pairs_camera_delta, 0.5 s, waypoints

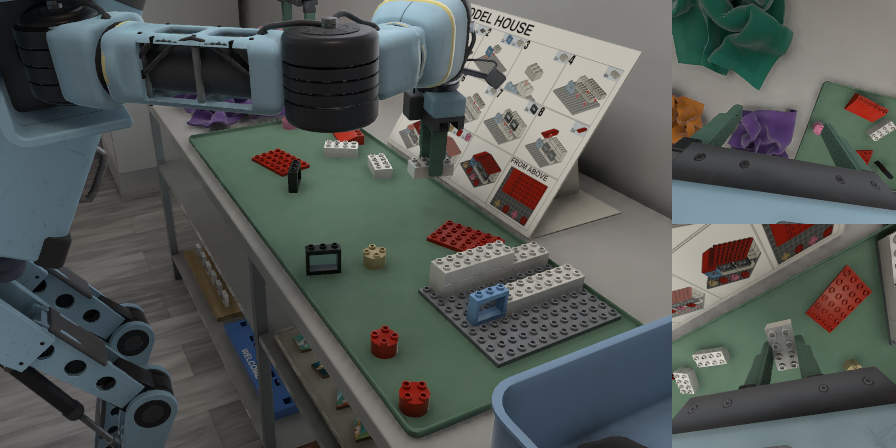R 146 -95 972, 1 86 50, 23 49 -84, 30. L -82 -412 1384, 0 87 49, 44 44 -78, 110. Base. Camera 490, 0 -87 -50

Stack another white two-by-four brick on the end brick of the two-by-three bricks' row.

R: position x=+89 y=+60 z=-104 rotation rx=-0.4 ry=-9.0 rz=-4.9 grip=-30 | L: position x=+0 y=+0 z=+0 | base forward=+0 left=+0 turn_left=+0.0
